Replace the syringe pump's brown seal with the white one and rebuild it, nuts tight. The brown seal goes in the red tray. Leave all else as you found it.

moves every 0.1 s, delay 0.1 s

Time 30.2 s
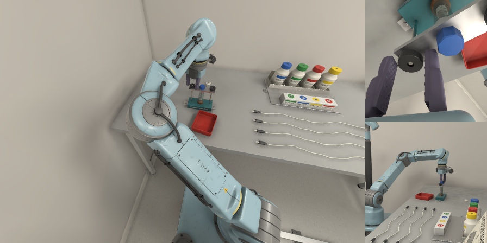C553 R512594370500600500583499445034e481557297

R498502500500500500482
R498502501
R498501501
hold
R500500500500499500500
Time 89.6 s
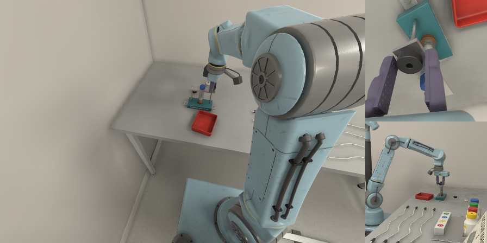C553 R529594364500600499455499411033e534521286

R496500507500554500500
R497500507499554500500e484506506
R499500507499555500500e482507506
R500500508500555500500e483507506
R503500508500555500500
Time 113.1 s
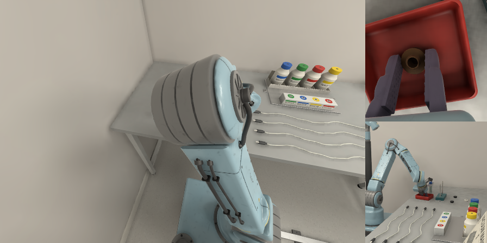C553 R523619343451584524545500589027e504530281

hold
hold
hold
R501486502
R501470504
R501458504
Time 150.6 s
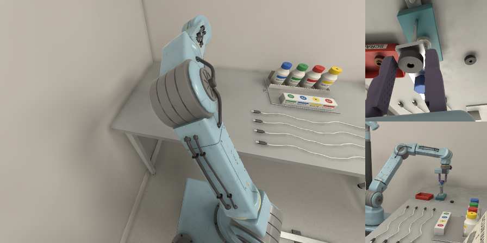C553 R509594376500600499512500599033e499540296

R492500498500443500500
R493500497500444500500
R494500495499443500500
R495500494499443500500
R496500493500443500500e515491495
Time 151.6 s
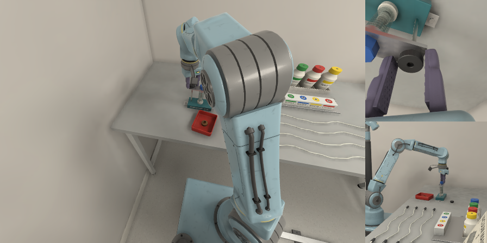C553 R505594371501600499411501455033e519528292

R506499495500447500500e514495498
R506500496500448500500e513496499
R506500498500448500500
R507500499500448500500
R507500500500449500500
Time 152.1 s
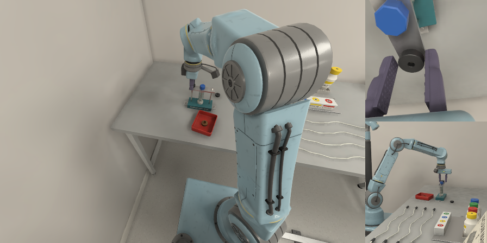C553 R508594369501600500489500401033e527525291

R507499501499450500500
R506500503499450500500
R506500504500451501500
R504500504500454501500
R502500504500461500500e503502504
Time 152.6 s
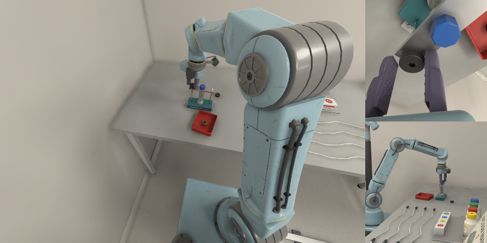C553 R512594370500600500574499433033e533525293

R500501504500471500500e500502504
R500500502500485500500
hold
hold
R499500500500501500483
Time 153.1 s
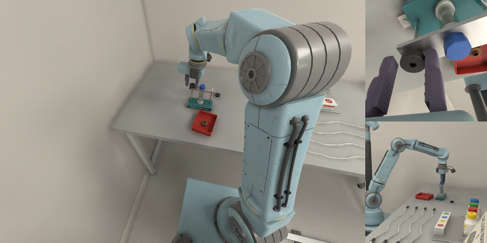C553 R512594371500600500593499463033e534525295

hold
hold
hold
hold
R500500500
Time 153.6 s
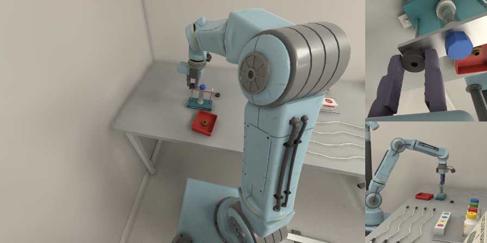C553 R512594371500600500592499462025e534525295

hold
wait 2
R499500500500509500500
R499500499500521500500
R498500498500534500500
R496500497500545500500
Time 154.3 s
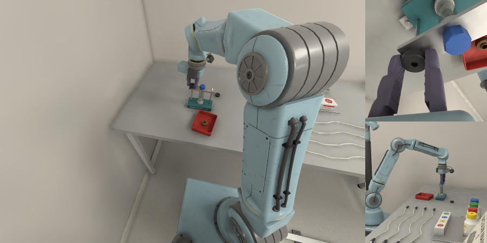C553 R511594371500600499583499443024e534525294

R495500497500550500500
R495500498500550500500
R495500499500551500500
R494500500500552500500e486502497
R494500501500553500500
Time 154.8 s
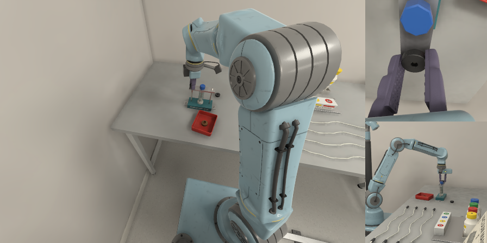C553 R509594369500600499504499400024e530525293

R494500502500553499500
R495500503500553499500
R495500504500553500500
R496500505500554500500e484505501
R497500505500555500500e482506501
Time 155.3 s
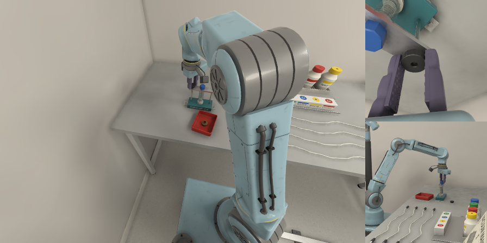C553 R506594371501600499418500443024e523527292

R498500506500555500500e483507502
R499500506500555500500e484508503
R500500506500555500500e484508503
R502500506500555499500e483509503
R503500505500555499500e482509503
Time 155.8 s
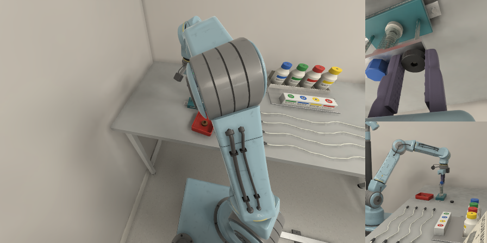C553 R506594374500600499410501543024e514531293

R504500504500555500500e481510502
R504500503500556500500
R505500502500555500500
R505500501500554500500
R505500500500555500500
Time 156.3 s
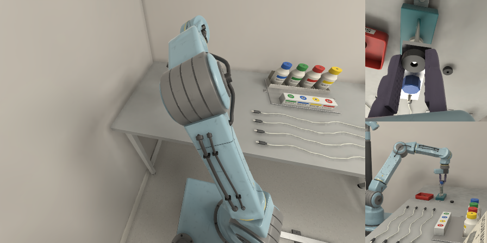C553 R508594375500600499491501600024e504536294

R505500499500555500500e476517502
R505500498500555500500
R504500497500555500500
R503500496500555500500
R502500495500555500500
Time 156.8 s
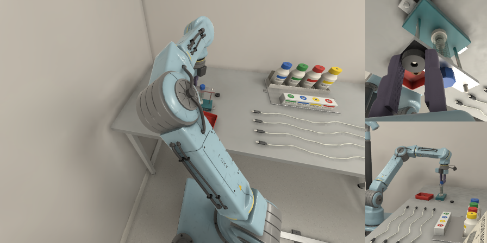C553 R511594374500600500581500558024e492545296

R501500495500556499500
R500500495500552499500
R499500496500541500500
R499500498500528500500
R499500499500514500500
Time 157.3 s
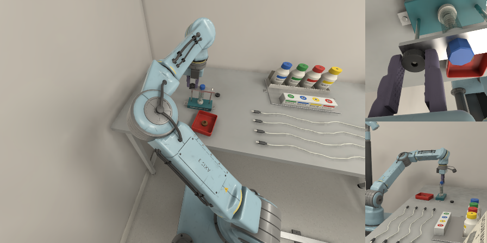C553 R511594372500600500596500472024e481557298

R499500500500504500500
hold
hold
R500500500500499500510
R500500500500499500506
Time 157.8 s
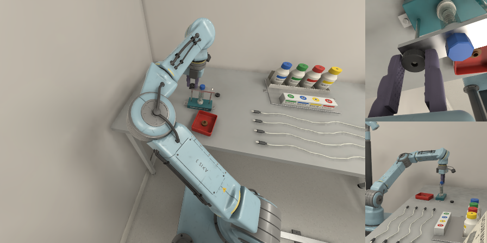C553 R511594371500600500594500465024e480559299

hold
hold
R500500501500498500503
R502501501500494500500
R503501501500486500500e504495500
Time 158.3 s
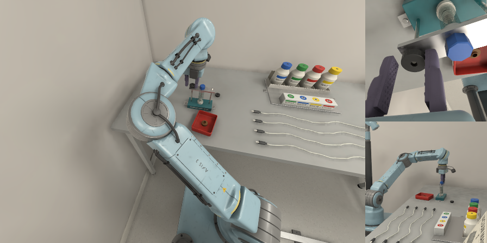C553 R511594371501600500594499466034e480559298

R503500503500474500500
R502500505500462500500
R500500507500452500500
R498500507499445500500
R496500507499444500500
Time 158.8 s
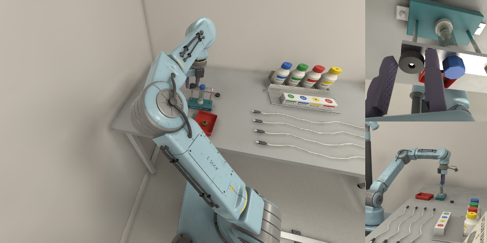C553 R512594373501600500598499522034e486551297

R495500506500443501500
R494500505500443501500e522482498
R493499503500443500500e521485499
R492500502500443500500e521486498
R493499500500443500500e521486498
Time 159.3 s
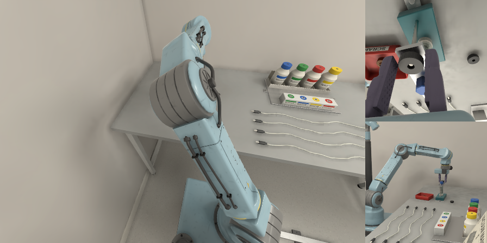C553 R509594376501600499516501599034e499540296

R493499499500444500500e519487498
R493500497500444500500e518489498
R494500495500443500500e518490497
R495500494500443500500e518490497
R496500493500443500500e517490497
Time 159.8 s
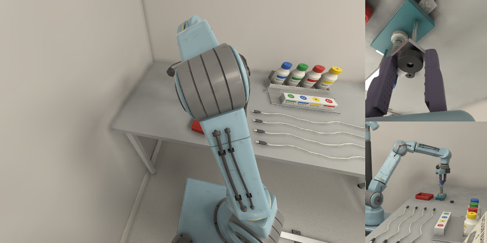C553 R506594375501600499428501570034e510533295

R497500492499443500500e517491496
R499500492500443500500e517491496
R501500493500443500500e517492496
R503500493500445500500e516493497
R504500494500445500500e515494497
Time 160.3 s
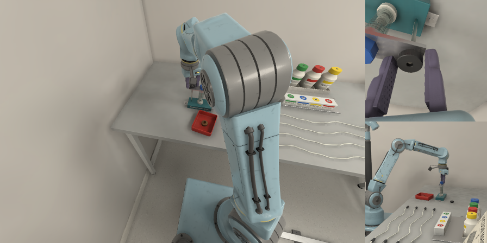C553 R505594371501600499409500459034e519528293

R505499495500447500500e514494497
R506500495500448500500e513495498
R507500497500448500500
R507500499500449500500
R507500500500449500500
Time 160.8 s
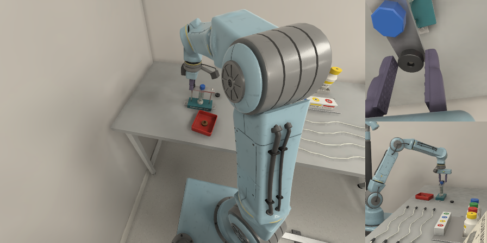C553 R508594369501600500485500401034e527525291

R507500501500449500500
R506500502500450500500
R506500504499451500500
R505500505500452500500
R502500505500459501500
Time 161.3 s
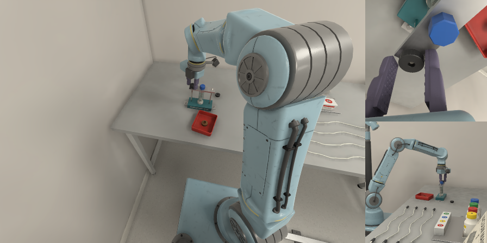C553 R512594370501600500571499430034e533525293

R500500504500468500500e501502504
R500500503500482500500
hold
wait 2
R500500500500501500483
hold
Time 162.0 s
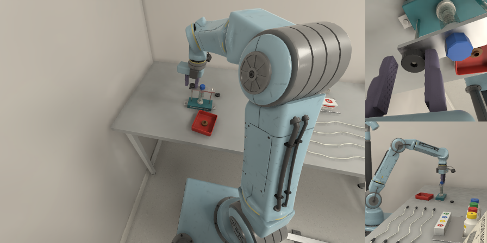C553 R512594371500600500593500463034e535525295

R499500500
R499500500500502500500
R498500499500511500500
R498500498500524500500
R497500497500537500500
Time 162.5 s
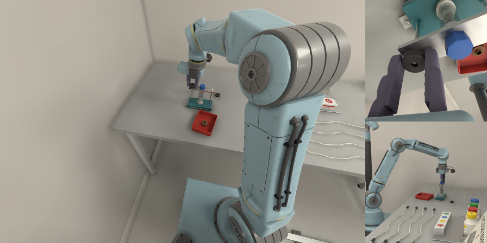C553 R512594371500600500591500459025e534525295

R496500497500547500500
R495500497500551500500
R494500498500551500500
R494500499500552500500e487501497
R494500500500552500500e485502498
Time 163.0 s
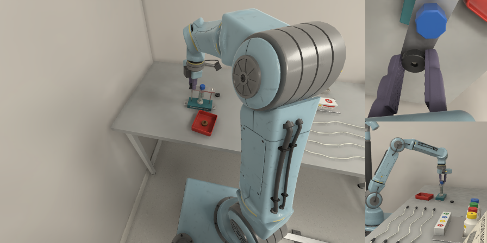C553 R510594370501600500527499404024e531525293

R494500502500552500500
R494500503500554500500
R494500504500555500500
R495500505500555500500
R496500506500555500500e483506502
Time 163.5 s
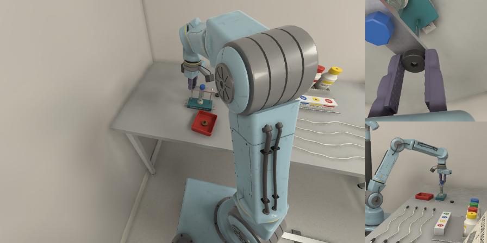C553 R507594370501600499434500425024e524526292

R497500506500555500500e482507502
R498500507500556500500e483507503
R500500507500557500500e483508503
R501500507501557499500
R503500507500557499500
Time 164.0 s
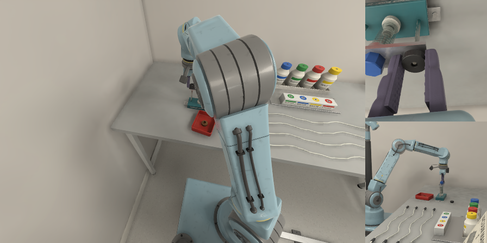C553 R506594373500600499402500520024e515530293

R504500506500558500500
R505500505500557500500e480511502
R505500504500557499500
R506500502500557499500
R506500501500558500500
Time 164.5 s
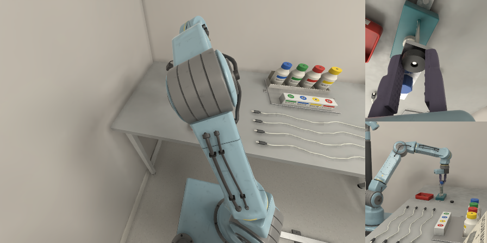C553 R508594375500600499470501595024e505535295

R506500500500558500500e477516502
R506500498500556499500e475518502
R505500497500556499500e475519502
R504500496501557500500e475521502
R503500495501557500500e475524503
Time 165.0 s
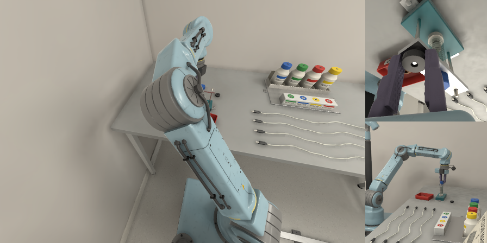C553 R511594375500600499570501571024e493544296

R502500495500555499500
R501500495500548499500
R500500496500540499500
R500500497500532499500
R499500498500523500500
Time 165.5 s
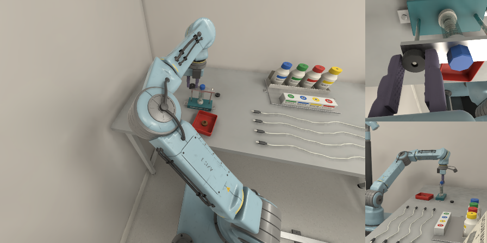C553 R512594372500600499600500492024e482556298

R499500499500511500500
hold
hold
R500500500500499500510
R500500500500499500507
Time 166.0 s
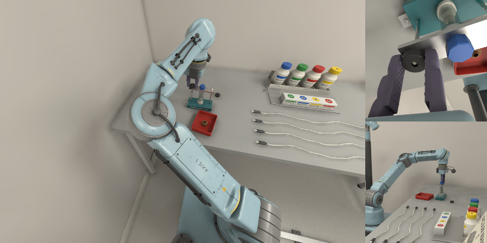C553 R511594371500600499594500465024e480559299

hold
hold
hold
hold
R501491500500498500500
R503483500500494500500
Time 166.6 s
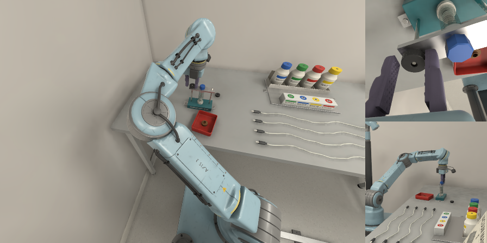C553 R511594371500600499594499466032e480559299

R507483502500480500500
R510490505500465500509
R512495506500455500500
R512498505500450500500
R513499506500448500500
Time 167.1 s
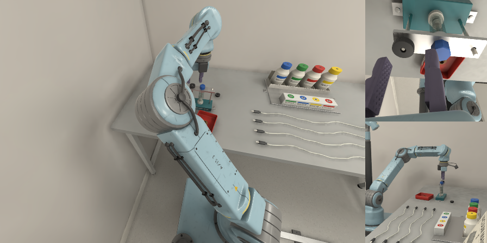C553 R516588373501600499598500522041e490548297

R513499506500449501500
R513499506500449501500
R512500506500449500500e526485502
R512500506500449500500e524489503
R512500507500449500500
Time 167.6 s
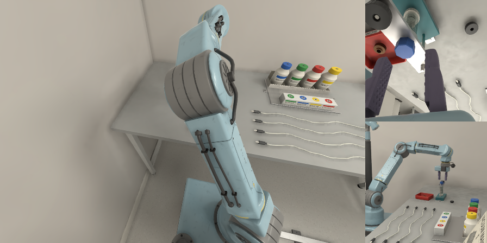C553 R522587376500600499545500589041e505536297

R513499506500449500500
R513499506500449500500
R513499506500449500500
R513500506500448500500
R512500506500449500500
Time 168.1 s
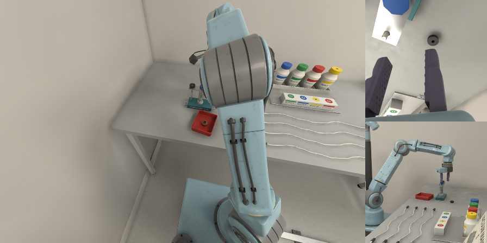C553 R530587380500600499444501583041e519531299

R512500506500449500500e516498506
R513500506500449500500e515499506
R512501506500449500500e516499506
R513505506500449500500e516500506
R512512506500451500500e514501506
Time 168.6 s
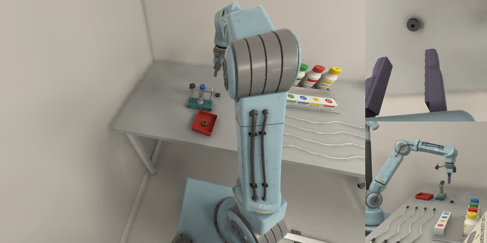C553 R537588384500600499400500501041e529530302

R510525505500458500500
R508536504500468500500
R504542502500480500500
R502542501500489500500
R501534500
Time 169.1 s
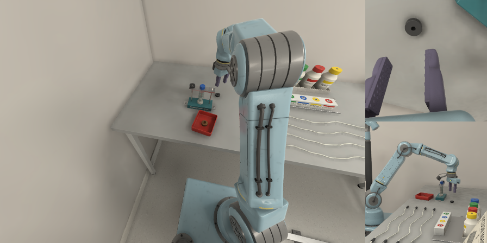C553 R541605386501600499418500443041e534532307

R501524500
R500512500501500500500
hold
hold
R501510500
